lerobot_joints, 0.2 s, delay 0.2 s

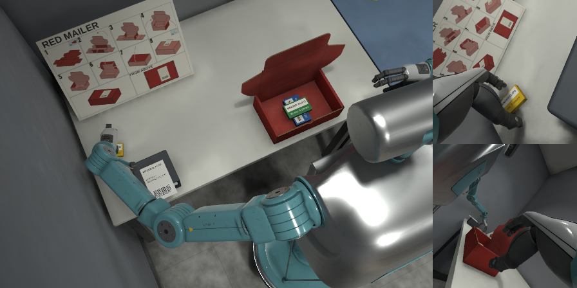R joints -23 53 14 104 144 -71 -101, 318 -282 917, 22 73 -64, 18 62 77, 68, tips 15 5 124, 21 88 125, 4 88 125. L joints 32 48 -6 58 67 -56 -53, 533 556 802, 6 16 -98, -92 38 1, 81, tips 15 0 124, 21 -95 127, 4 -98 125. Torso joints 301. Base. Camera -29 451 2122, 31 -15 -94, -43 -90 0
{"right_j1.pos": -22.9, "right_j2.pos": 52.7, "right_j3.pos": 13.9, "right_j4.pos": 103.9, "right_j5.pos": 144.0, "right_j6.pos": -70.7, "right_j7.pos": -100.8, "right_grip.pos": 71, "right_thumb_x.pos": 14.7, "right_thumb_y.pos": 5.0, "right_thumb_z.pos": 124.2, "right_index_x.pos": 21.2, "right_index_y.pos": 88.1, "right_index_z.pos": 125.2, "right_middle_x.pos": 4.0, "right_middle_y.pos": 88.4, "right_middle_z.pos": 125.3, "left_j1.pos": 31.8, "left_j2.pos": 48.3, "left_j3.pos": -5.7, "left_j4.pos": 57.7, "left_j5.pos": 67.4, "left_j6.pos": -56.0, "left_j7.pos": -53.0, "left_grip.pos": 85, "left_thumb_x.pos": 15.3, "left_thumb_y.pos": -0.2, "left_thumb_z.pos": 124.4, "left_index_x.pos": 20.7, "left_index_y.pos": -95.1, "left_index_z.pos": 127.2, "left_middle_x.pos": 4.2, "left_middle_y.pos": -98.2, "left_middle_z.pos": 125.4, "t1.pos": 301.3, "forward.pos": 0.0, "left.pos": 0.0, "turn_left.pos": 0.0}

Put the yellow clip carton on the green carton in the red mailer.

{"right_j1.pos": -22.9, "right_j2.pos": 52.7, "right_j3.pos": 13.8, "right_j4.pos": 103.9, "right_j5.pos": 144.0, "right_j6.pos": -70.7, "right_j7.pos": -100.8, "right_grip.pos": 71, "right_thumb_x.pos": 14.7, "right_thumb_y.pos": 4.5, "right_thumb_z.pos": 124.2, "right_index_x.pos": 21.2, "right_index_y.pos": 88.3, "right_index_z.pos": 125.2, "right_middle_x.pos": 4.0, "right_middle_y.pos": 88.5, "right_middle_z.pos": 125.3, "left_j1.pos": 32.0, "left_j2.pos": 47.5, "left_j3.pos": -5.9, "left_j4.pos": 56.2, "left_j5.pos": 67.4, "left_j6.pos": -55.0, "left_j7.pos": -54.2, "left_grip.pos": 78, "left_thumb_x.pos": 15.4, "left_thumb_y.pos": -7.6, "left_thumb_z.pos": 124.3, "left_index_x.pos": 20.7, "left_index_y.pos": -104.1, "left_index_z.pos": 125.2, "left_middle_x.pos": 4.3, "left_middle_y.pos": -90.4, "left_middle_z.pos": 125.4, "t1.pos": 301.3, "forward.pos": 0.1, "left.pos": -0.1, "turn_left.pos": 0.0}
